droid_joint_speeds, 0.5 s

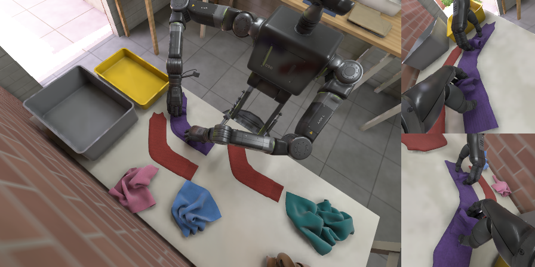R joints 33 82 -50 118 76 -37 -4, 394 -316 17, 1 1 -100, 79 61 2, 55, tips 15 12 124, 21 82 125, 4 82 125, -13 78 122, -28 80 110. L joints 65 5 -71 75 72 -61 -23, 470 -137 18, 0 -1 -100, -12 99 -1, 53, tips 14 -16 124, 20 -83 125, 4 -83 125, -13 -79 122, -28 -81 110. Torso joints 265. Base. Camera 804 53 892, -38 -20 -90, -59 80 7

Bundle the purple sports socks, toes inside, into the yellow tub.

[-0.02, 0.04, -0.01, 0.01, 0.02, 0.04, -0.02, 0.37, 0.000, -0.012, 0.000, -0.001, 0.011, 0.000, 0.000, 0.009, -0.001, 0.000, 0.013, 0.000, 0.001, 0.012, 0.000, -0.01, 0.04, 0.00, 0.04, 0.01, 0.00, 0.00, 0.31, 0.000, 0.012, 0.000, 0.002, -0.010, 0.002, -0.001, -0.012, 0.001, 0.000, -0.012, 0.000, 0.001, -0.009, 0.000, 0.001, 0.000, 0.000, 0.000]
